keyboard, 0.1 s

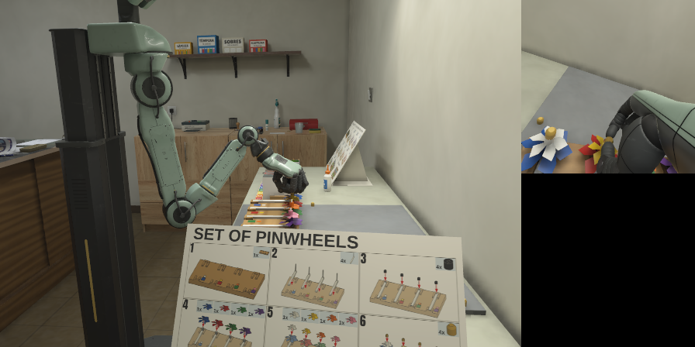R 105 399 1411, 15 98 16, 90 -7 -43, 1, tips 22 41 128, 24 68 130, 8 54 76, -13 51 67. Base. Camera 498, -1 22 98, 100 2 0

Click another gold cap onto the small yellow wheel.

> f1 x1 thumb 2 0 0 index 1 -1 -1
